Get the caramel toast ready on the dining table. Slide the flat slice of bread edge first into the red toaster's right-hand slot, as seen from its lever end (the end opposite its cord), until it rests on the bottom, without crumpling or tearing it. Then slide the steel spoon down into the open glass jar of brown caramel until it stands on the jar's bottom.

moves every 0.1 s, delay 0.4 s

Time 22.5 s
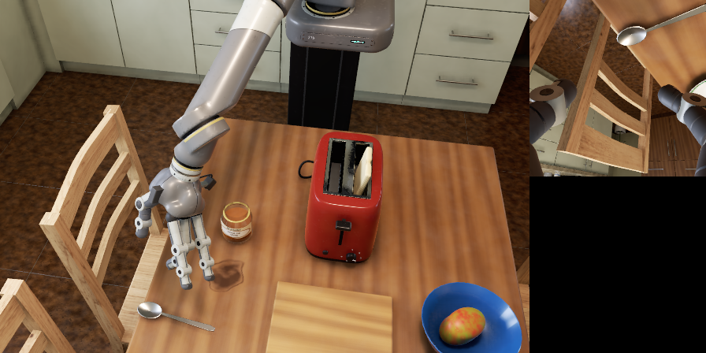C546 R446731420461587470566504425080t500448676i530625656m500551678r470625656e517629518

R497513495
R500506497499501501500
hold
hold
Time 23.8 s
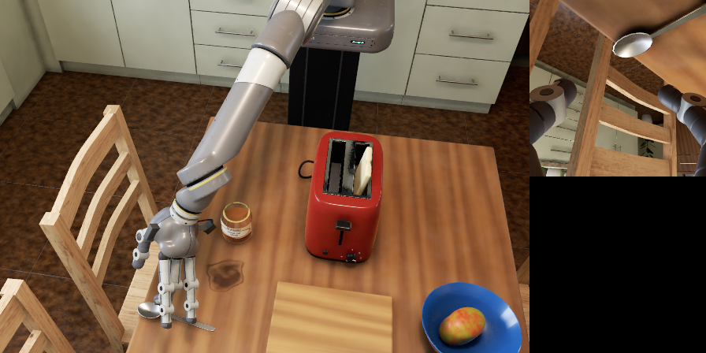C546 R441747414454585473555503416080t500448676i530625656m500551678r470625656e517649512

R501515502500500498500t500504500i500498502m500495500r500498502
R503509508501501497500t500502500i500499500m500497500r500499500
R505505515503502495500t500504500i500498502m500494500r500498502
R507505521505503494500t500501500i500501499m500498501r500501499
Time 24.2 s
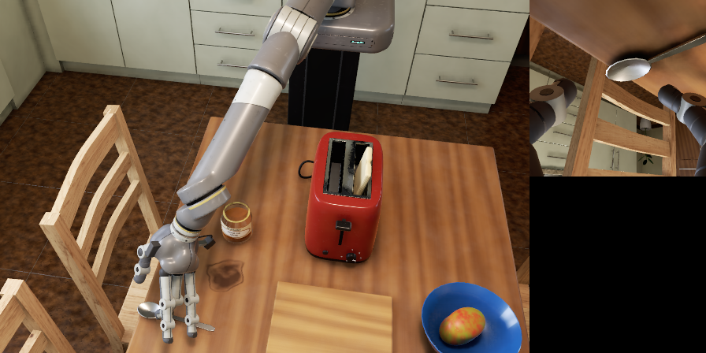C546 R441760412455585473556503417080t500448676i530625656m500551678r470625656e514664511

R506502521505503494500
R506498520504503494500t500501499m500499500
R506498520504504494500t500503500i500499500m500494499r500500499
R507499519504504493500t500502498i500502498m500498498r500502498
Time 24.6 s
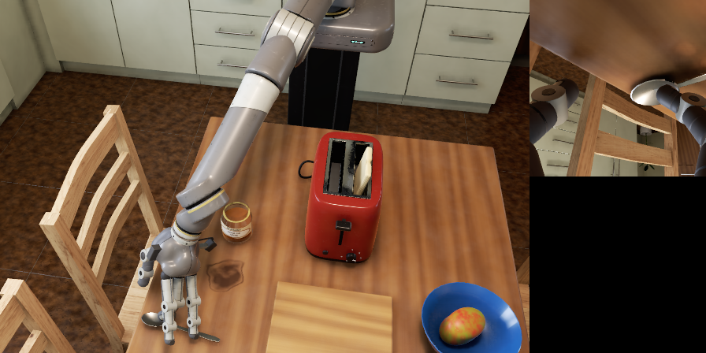C546 R442763415458587474555502416075t500450676i530624657m500548677r470624658e513662512

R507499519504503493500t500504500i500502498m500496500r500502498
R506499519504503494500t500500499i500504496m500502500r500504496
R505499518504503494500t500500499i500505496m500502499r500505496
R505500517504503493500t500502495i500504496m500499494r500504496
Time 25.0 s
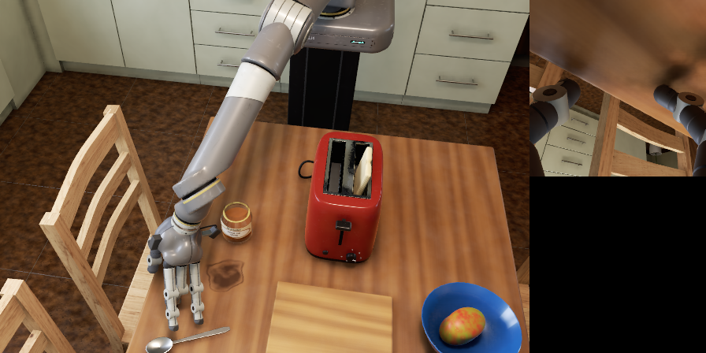C546 R445763424465592482550502414070t500452675i530622660m500545678r470622659e512654513

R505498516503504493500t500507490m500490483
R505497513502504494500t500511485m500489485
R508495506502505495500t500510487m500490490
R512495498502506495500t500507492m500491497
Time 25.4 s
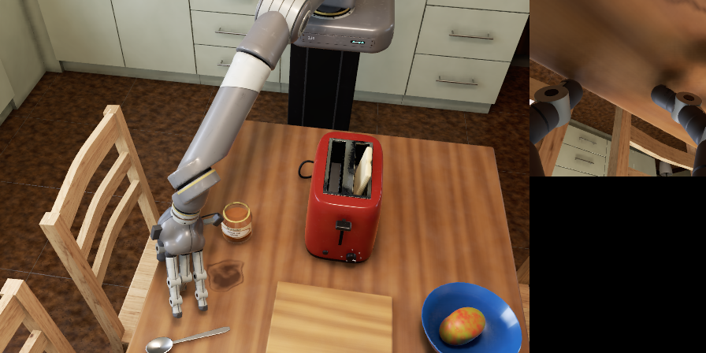C546 R448763432473596489547503412067t500453675i530620661m500544677r470621660e510649514

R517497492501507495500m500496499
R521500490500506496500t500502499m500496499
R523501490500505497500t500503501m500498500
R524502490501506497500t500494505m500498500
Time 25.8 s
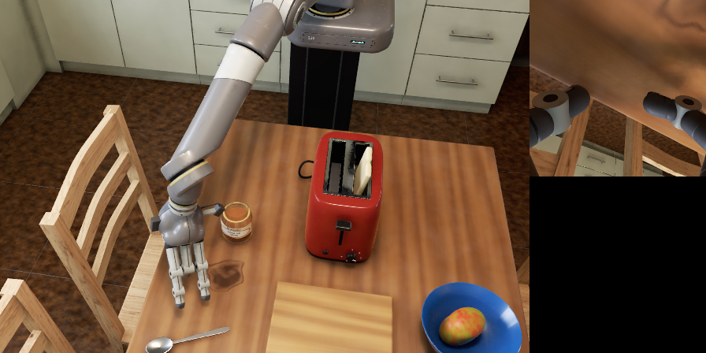C546 R451761437482598494540502408043t500465660i530620661m500531661r470625657e508646516

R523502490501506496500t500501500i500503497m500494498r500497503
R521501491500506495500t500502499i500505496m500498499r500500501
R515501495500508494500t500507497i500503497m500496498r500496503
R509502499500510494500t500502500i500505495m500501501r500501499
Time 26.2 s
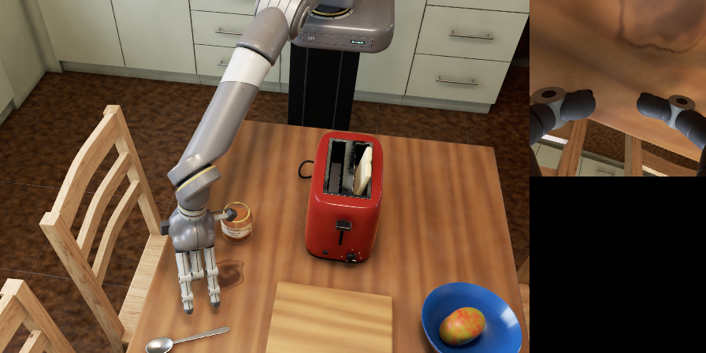C546 R461761433487599496531500405034t500469657i530620661m500526660r470625657e512649514

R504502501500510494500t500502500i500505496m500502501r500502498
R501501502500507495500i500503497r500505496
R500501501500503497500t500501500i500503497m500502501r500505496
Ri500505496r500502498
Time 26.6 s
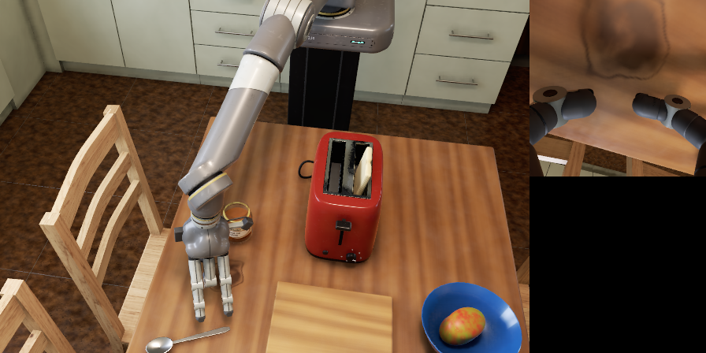C546 R469762431494600498520499402029t500471657i530620661m500523658r470621660e512653513

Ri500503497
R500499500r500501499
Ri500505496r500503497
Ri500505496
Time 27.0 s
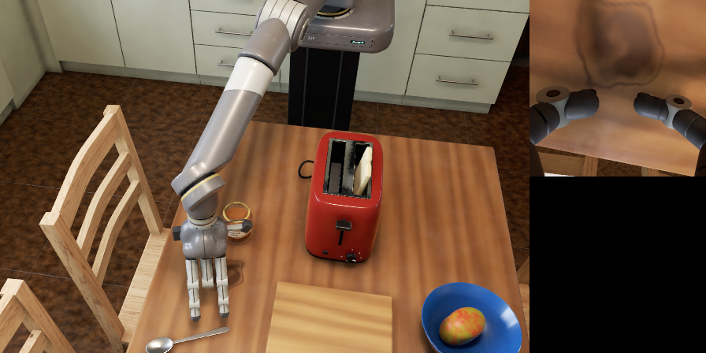C546 R470763431500600498511498401030t500471658i530619662m500525660r470624657e510655513

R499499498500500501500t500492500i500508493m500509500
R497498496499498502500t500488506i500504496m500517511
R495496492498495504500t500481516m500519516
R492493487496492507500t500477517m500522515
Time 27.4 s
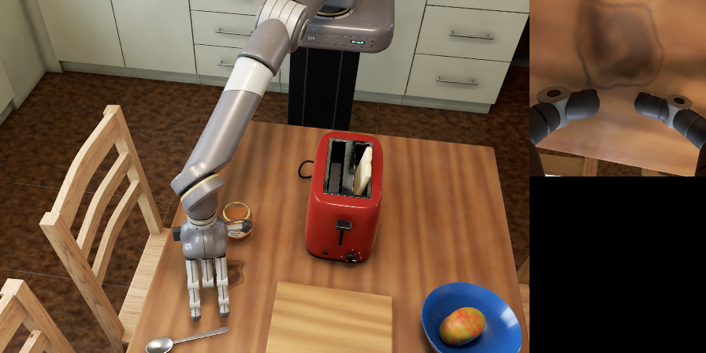C546 R470763431500600498511498401030t500472658i530620661m500525660r470622659e510654513

R490492483496490509500m500515508
R488492482496489509500
R488492482495489509500
R487491481494489509500
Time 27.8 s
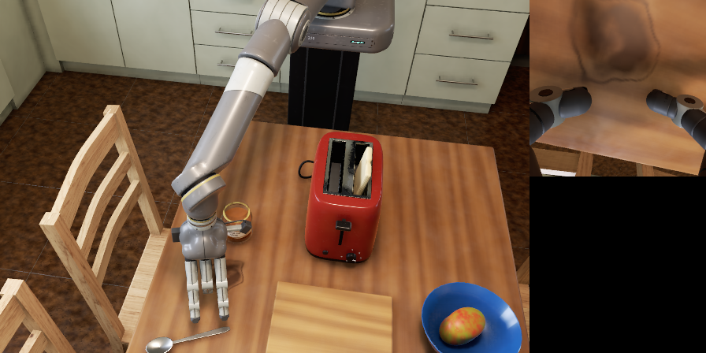C546 R468761428496600496517496401063t500457668i530624657m500544673r470622659e512654513

R488492481495489510500t500500499
R489495481495489510500
R489498481495489510500
R487500482494489510500
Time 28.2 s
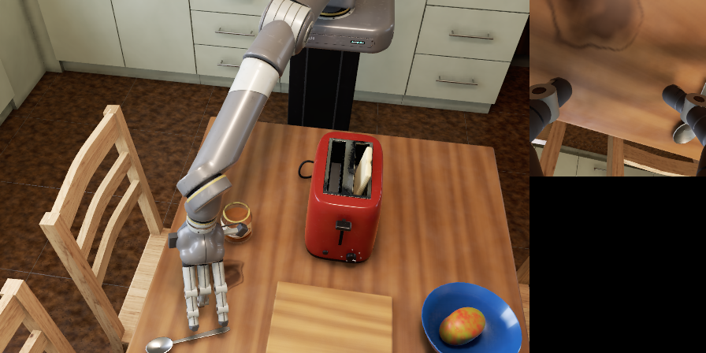C546 R463758420484598487534493406090t500443677i530625657m500555678r470622659e513655512

R487503481494489509500
R487505481495489509500
R487505481495489510500
R487504481494489510500
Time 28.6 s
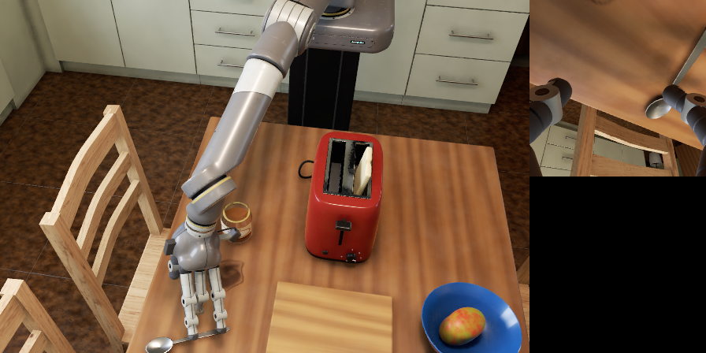C546 R457756411473593476550493414090t500443676i530625657m500555678r470622659e514657512

R487504482494489510500
R487505482495489509500
R490504485495491508500
R493503490496494506500
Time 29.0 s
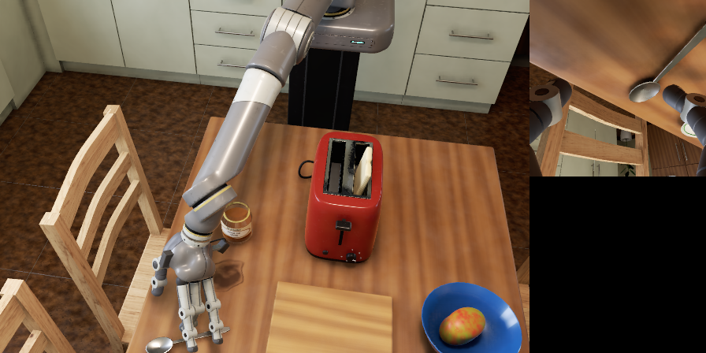C546 R452757403466588466564494423090t500443676i530625657m500555678r470622659e513662512

R496501494498497503500
hold
hold
hold
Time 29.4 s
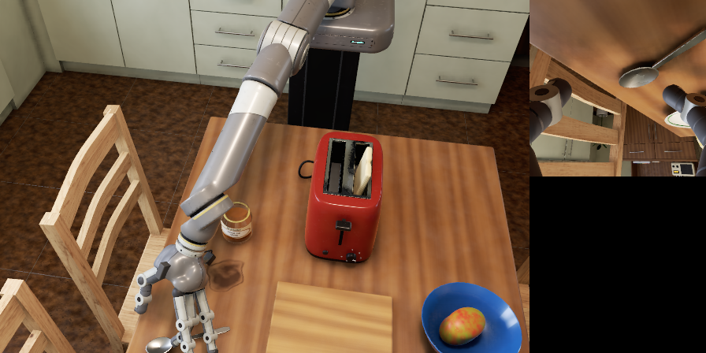C546 R447759395461579453576499435090t500443676i530625657m500555678r470622659e511670512

R500503500
R500507500
R500511500
R500510500
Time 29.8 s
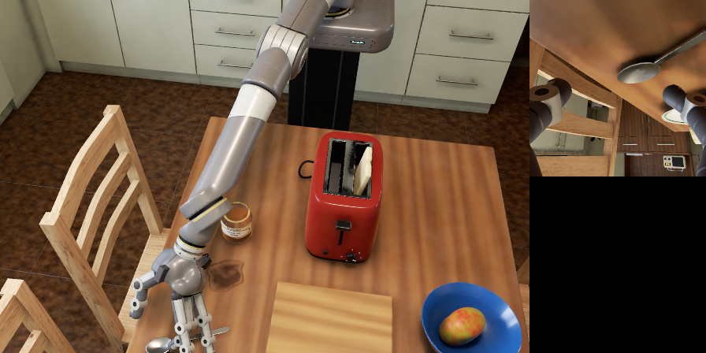C546 R446759394461578451577499436090t500443676i530625657m500555678r470622659e511671513

R500508504501500500500
R499504508502501499500
R498500513503503498500
R497499517504504497500t500501500m500499500r500502498
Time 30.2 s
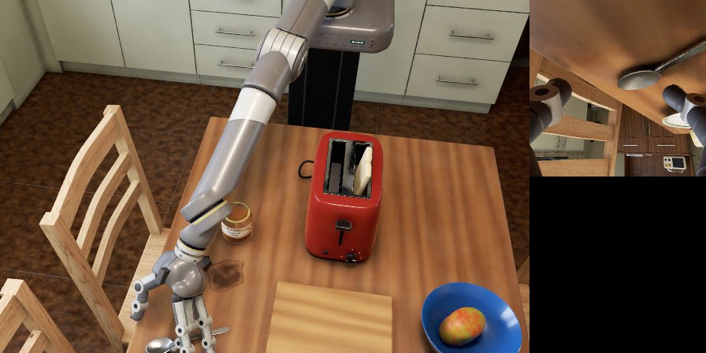C546 R446762394461578451577499436090t500443676i530625657m500555678r470622659e510676513

R497498518504504497500t500501500m500499500r500503497
R497499520505504496500t500500499r500502498
R497499520505505496500t500503500i500498502m500495500r500502498
R498499519505505496500t500507500i500493506m500489500r500498501
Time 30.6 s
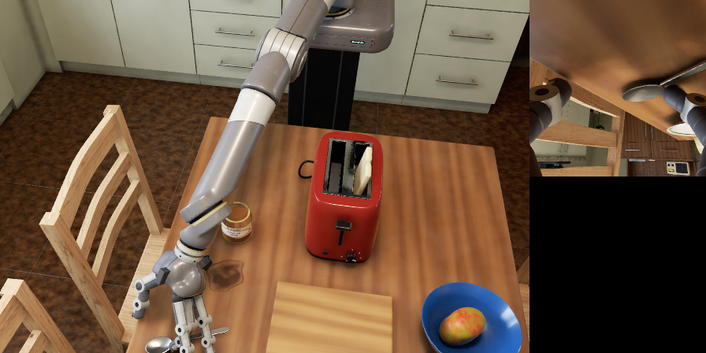C546 R445764397461580454576500435090t500443676i530625657m500556678r470622659e511673513

R500499518505505496500t500510500i500493506m500485499r500494505
R501499519505506495500i500492506m500490499r500493505
R502499520505506495500t500499500i500505496m500504500r500504496
R502499519504506495500t500499500m500506500r500507494
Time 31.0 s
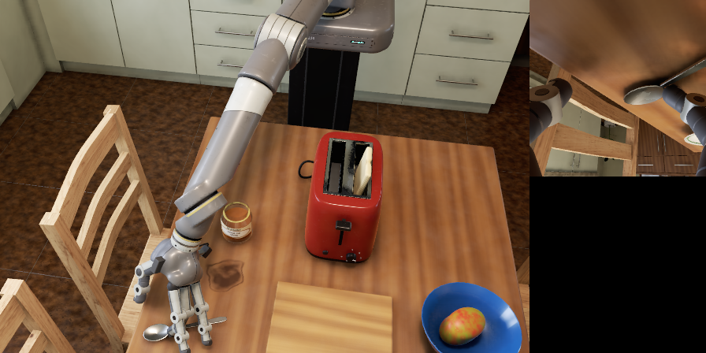C546 R444764407463585463571500429086t500444676i530624657m500553678r470621661e510663513

R502500519504506495500r500510492
R502499519505506495500t500501500m500500501
R502499519505506495500m500499500r500505496
R502499519504506495500t500504496m500495495r500507494
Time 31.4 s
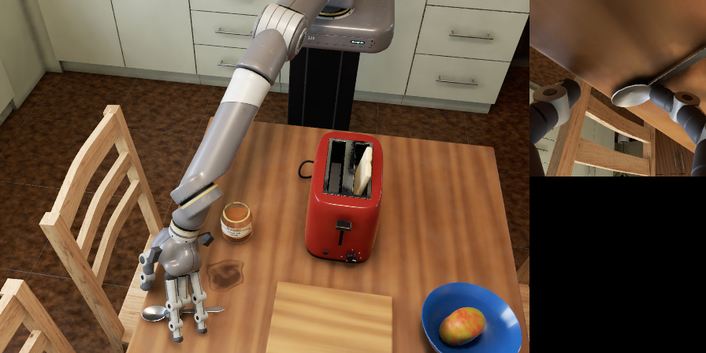C546 R444763416466590472565501424072t500450676i530621660m500545678r470612667e509657514

R502500519504507495500t500505494
R502500519505507495500t500506492m500491488e500496501
R502497516504506494500t500510488m500488486r500502498e500497500
R504496512504506494500t500510491m500499500e497499502
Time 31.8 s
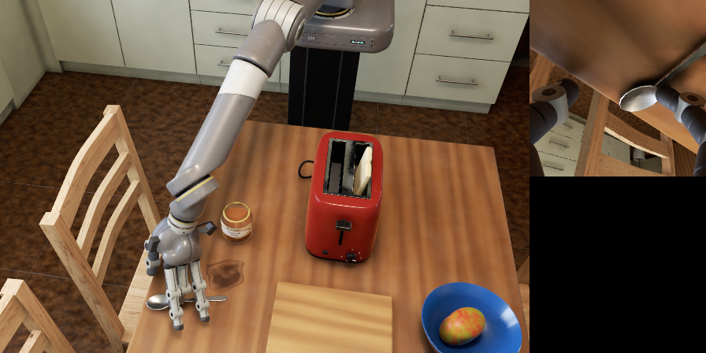C546 R445763424471594481557501418074t500450676i530625657m500547678r470619662e508653515

R508495506503506495500t500503499i500498502m500498502r500499501e499500501
R513496500502505495500t500498500i500499500m500498496r500502498
R520497495501505495500t500505495m500491492r500502498
R523500494501505496500t500507494i500501499m500492494
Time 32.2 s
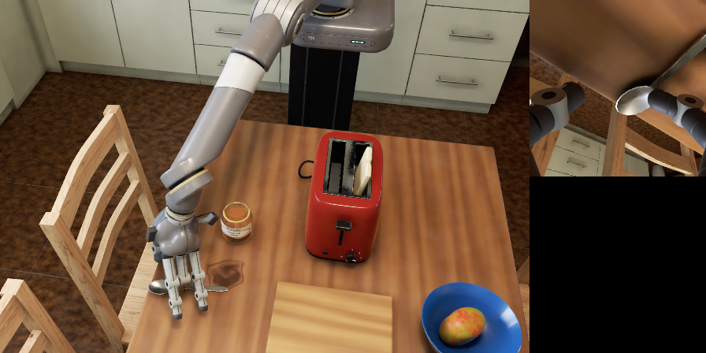C546 R446762432477597489549502413051t500460665i530625657m500534664r470624658e507651515

R525501494501504496500t500507496m500494498
R525501494501504496500t500505499m500496499
R525501494501505496500t500493504
R524501494501505496500t500499500i500501499m500494497r500501499
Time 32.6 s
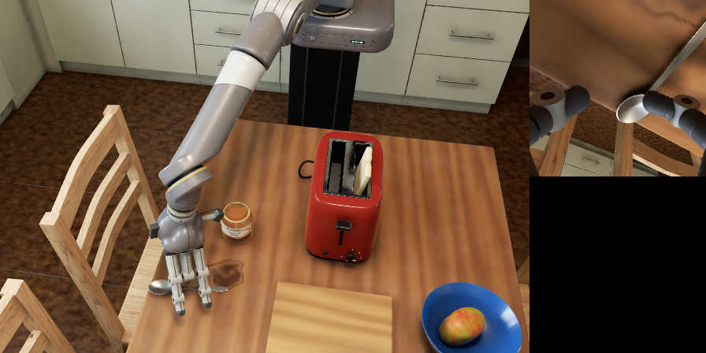C546 R452761432483598493543501409045t500463662i530621660m500532662r470623659e509651515

R517502497501506494500t500503500i500504497m500499500r500504496
R510502500501508492500t500506498
R503502502501508492500t500504499i500503497m500502501
R500501502501507494500
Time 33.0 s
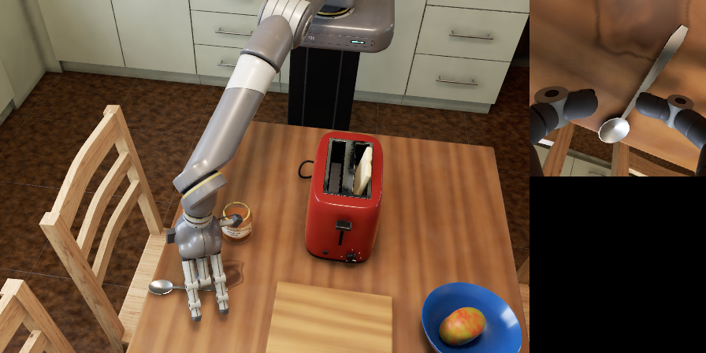C546 R464762429488599495535500406035t500467660i530622660m500526660r470622660e513653513

Rm500501500
hold
R500500500500500499500
hold
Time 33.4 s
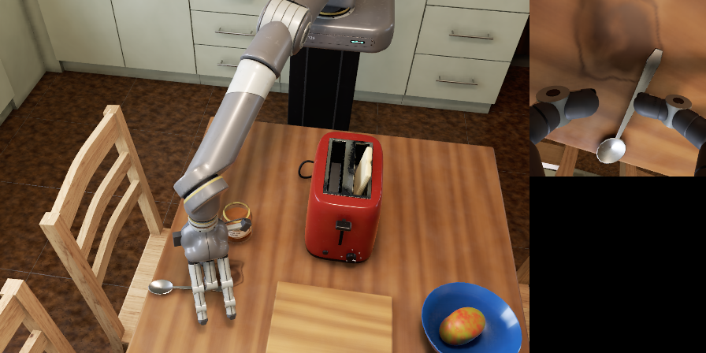C546 R469762429498600498524498403030t500472658i530625657m500525660r470621660e510658513

hold
R499502496499504501500t500498500m500502500
R499504492499508502500
R499507488499511503500
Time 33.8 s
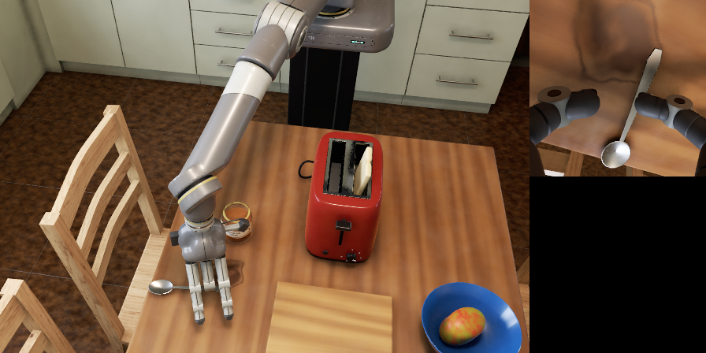C546 R469763429501600498522498402030t500472658i530625657m500525660r470621660e509659513

R499509487499512504500
R500511491499508503500
R499511496499504501500t500505500m500496500r500503497
R499508499t500506500m500495500
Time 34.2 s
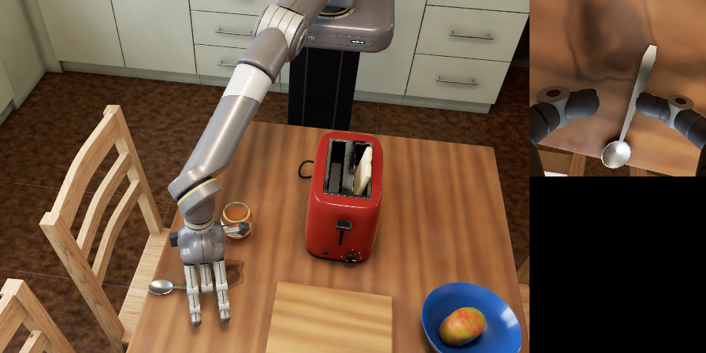C546 R468764427499600497514498401033t500471658i530625657m500527660r470621660e510664513

R499505499m500495500
Rt500504500m500495500
Rm500495500
Rt500502500m500495500
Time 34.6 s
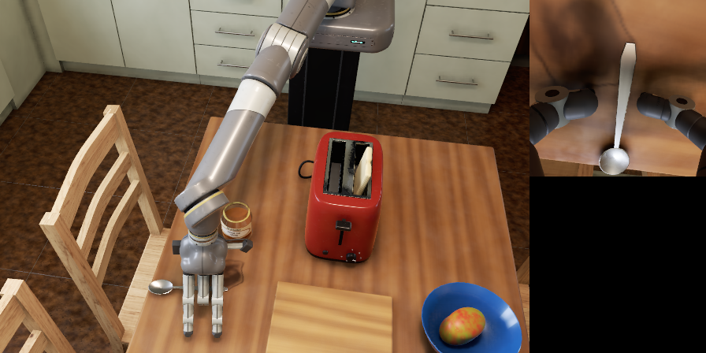C546 R468768424495600497503497400033t500471658i530625657m500527660r470621660e510672513

Rt500503500m500495500
R501501500t500504500m500495500
Rt500504500m500495500
Rt500504500m500495500
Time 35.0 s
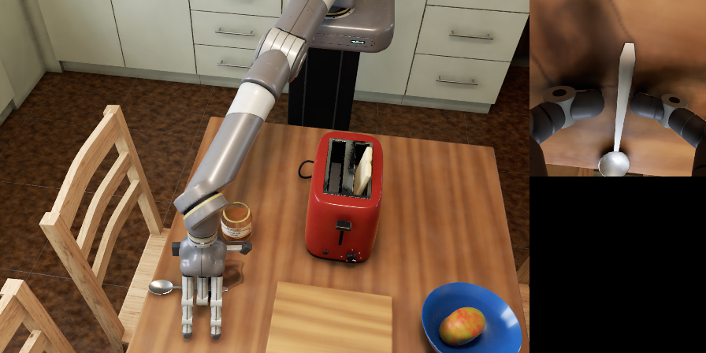C546 R468769424495600497503497400020t500476658i530625657m500520660r470620661e510674513

Rt500504500m500495500
Rt500504500m500495500
Rt500504500m500495500
Rt500500499i500499501m500498498
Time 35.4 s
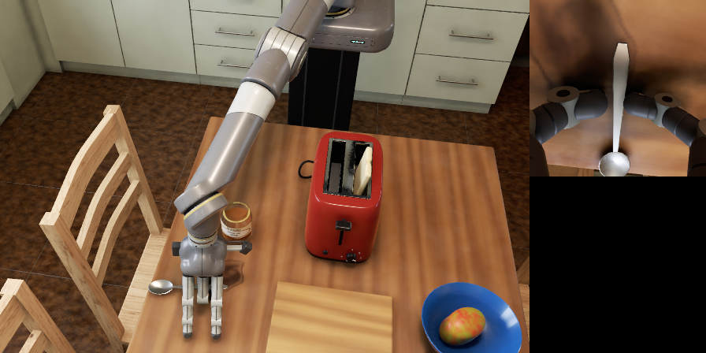C546 R468769424495600497503497400011t500480658i530625657m500514660r470620661e510674513

Rt500502498i500495504m500495496r500502498
Ri500493506r500499501
Rt500503499i500492506m500495498r500497502
Ri500492506r500497502
R500499500i500492506r500497502
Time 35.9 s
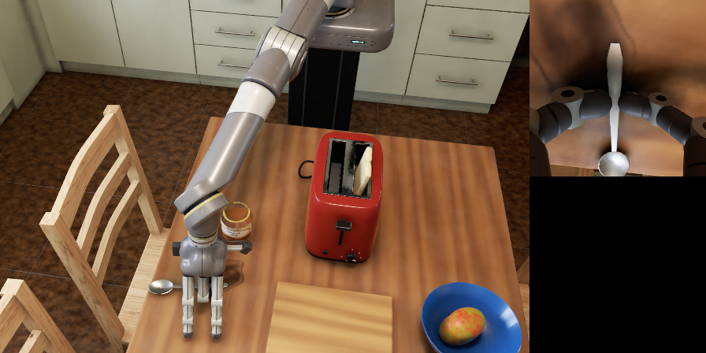C546 R468769424495600496503497400005t500482658i530624657m500510660r470620661e510673513

R500496500i500493505r500494504
R500492500t500503499i500493505r500494504
R500487501499501500500r500494504
R500481501498503499500i500497502r500495503
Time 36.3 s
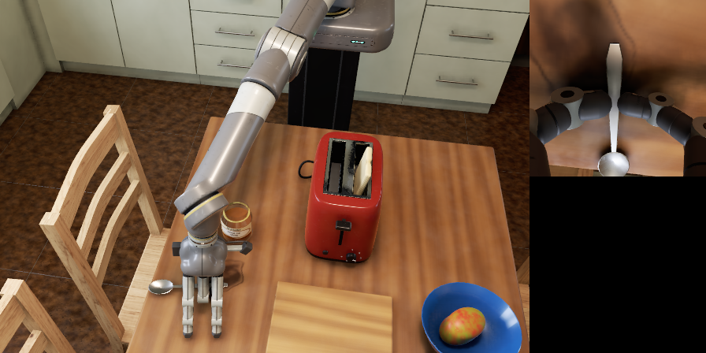C546 R468769423495600496503497400004t500483657i530615664m500510660r470616664e510673513

R499475500496504497500
R499471501494507495500
R499467502492510494500
R500465502491511493500
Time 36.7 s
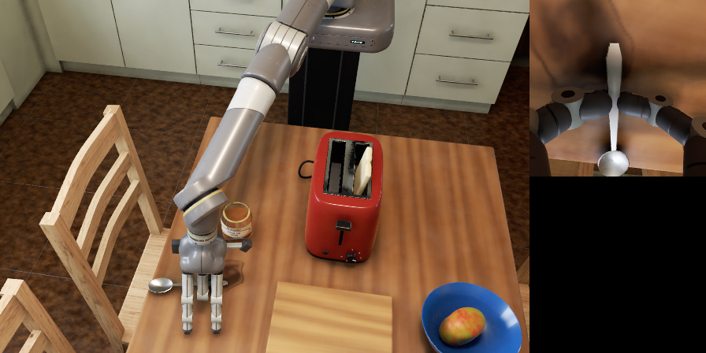C546 R468765424495600495502495400004t500483658i530608669m500510660r470610668e511664512

R499465502491512493500
R499466503490512493500
R501468504490512492500
R502471507490512492500
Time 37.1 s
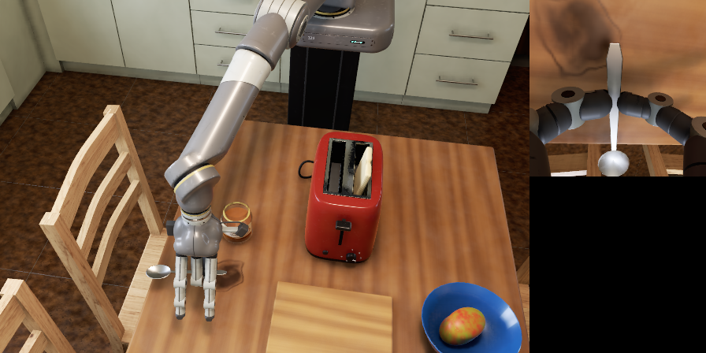C546 R468751424502599485489485402004t500483658i530608670m500510660r470608669e509644516

R503475508490512492500
R504477510490512492500
R503478511490512492500
R504478511490512492500
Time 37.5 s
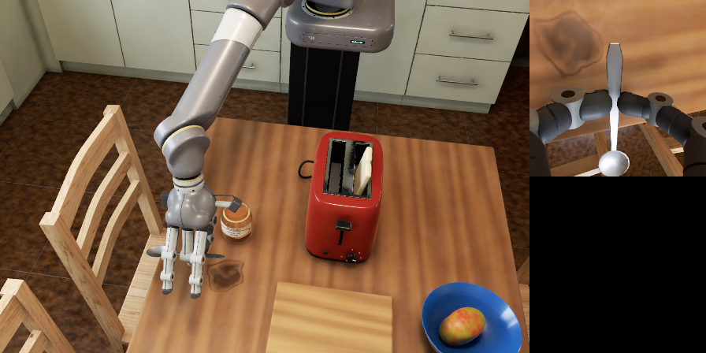C546 R468737425509595469469473409004t500483658i530608670m500510660r470608669e506626525

R504479511490512492500
R504479511490512492500
R504479511490512492500
R505479511490512492500
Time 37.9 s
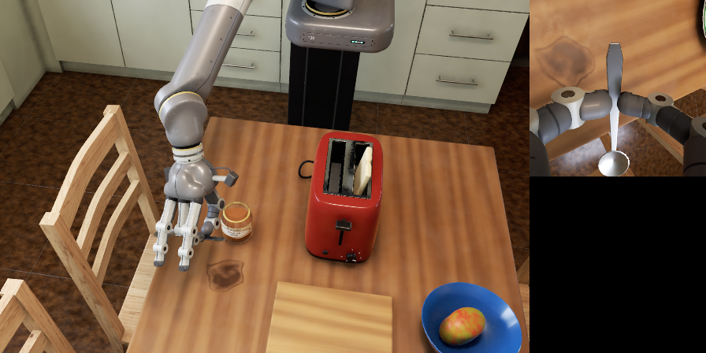C546 R470726429512587453448465422004t500483658i530608670m500510660r470608669e502612536

R505480511490512492500
R504481511490511493500e483489533
R504482510491511493500e481493532
R504487507493509494500e479499528
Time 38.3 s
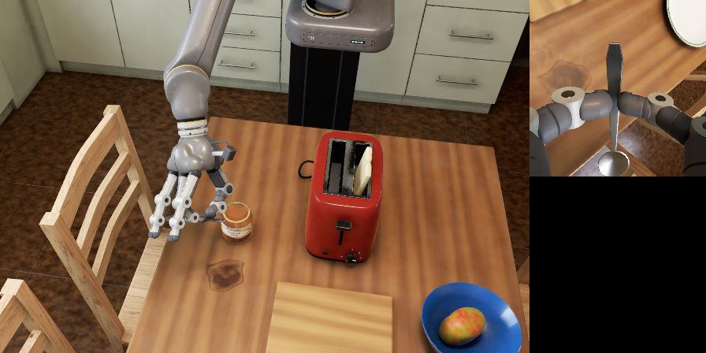C546 R472717433511577437431461440004t500483658i530608670m500510660r470608669e496602549

R502494506495506496500e479504522
R502497505496504496500e483505518
R504496505496504496500e492501512
R504496505496504497500e500497506
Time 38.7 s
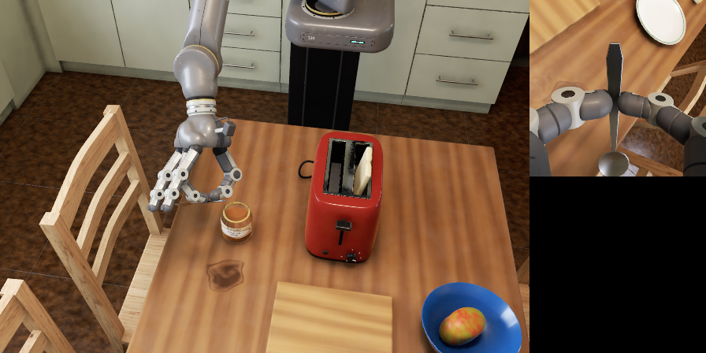C546 R474708438507566426417462459004t500483658i530608670m500510660r470608669e488599563

R505498506494506496500e513490496
R505500509492510494500e528484487
R505499512490512493500e530485485
R505499513489513493500e521491489
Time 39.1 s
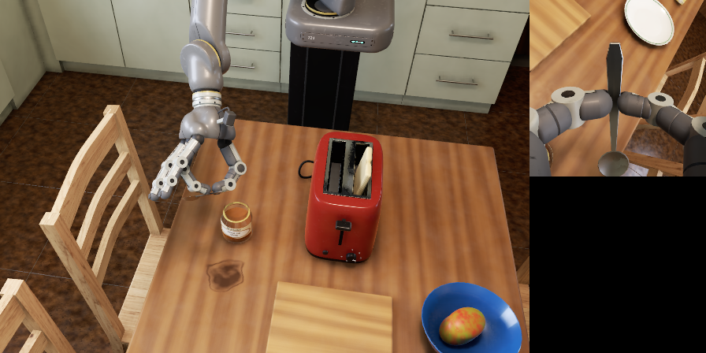C546 R475706440505561421413464467004t500483658i530608670m500510660r470608669e484599569

R503500513489513493500
R504501512490513493500
R506501512490512492500
R507501512490512492500
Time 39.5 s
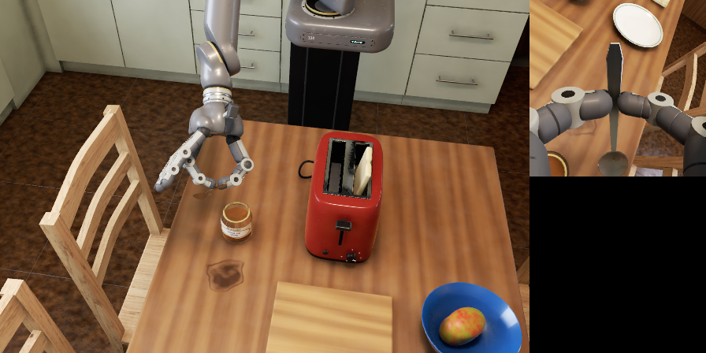C546 R477706444498551414406470485004t500483658i530608670m500510660r470608670e495594564

R507502512490513492500
R507502511490513493500
R507501510490511494500
R505501510491510494500
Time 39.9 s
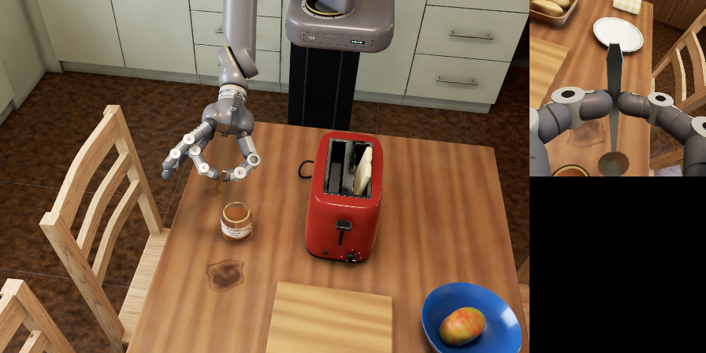C546 R478706449487539409402479505004t500483658i530608670m500510660r470607670e497593562

R504501508493508495500
R503500505496505497500
R501500502498503498500
hold
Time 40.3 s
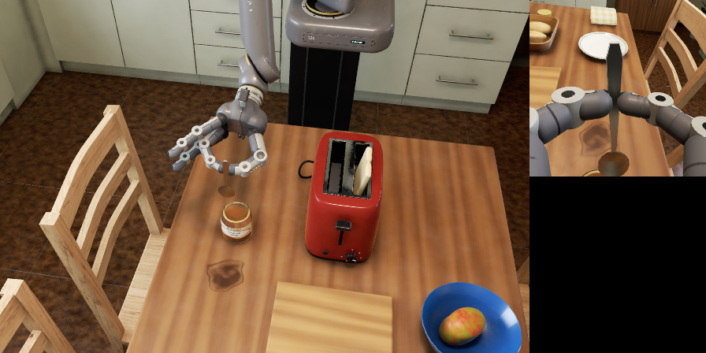C546 R481706455472526408404494527004t500483658i530608670m500510660r470607670e497597556

hold
hold
hold
R501503501e496504499
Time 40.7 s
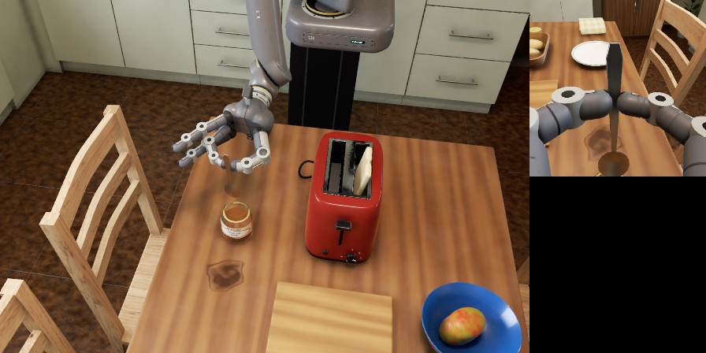C546 R482706457466523409406500535004t500483658i530608670m500510660r470607670e497598554

R502507501499500501500e493508495
R502513501e492513490
R502518502499500500500e491517488
R502520503499500500500
R502520504
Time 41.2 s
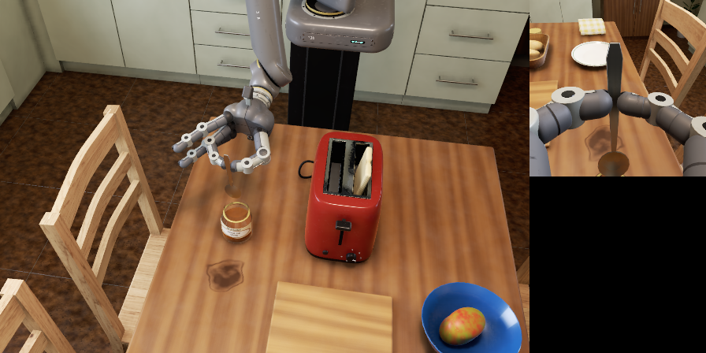C546 R482707457466523409406500535004t500483658i530608670m500510660r470607670e496599553

R501521504
R500522504
R501521503
R501521503e491521490
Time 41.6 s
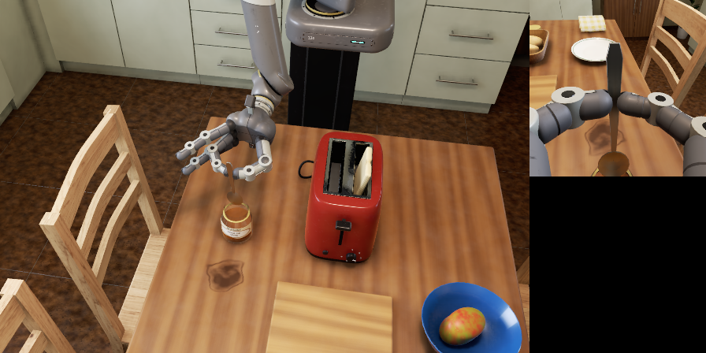C546 R483715458466521408406500534004t500483658i530608670m500510660r470607670e492607548

R501521504e490521491
R501521504e493521490
R501519503e495519491
R501517503
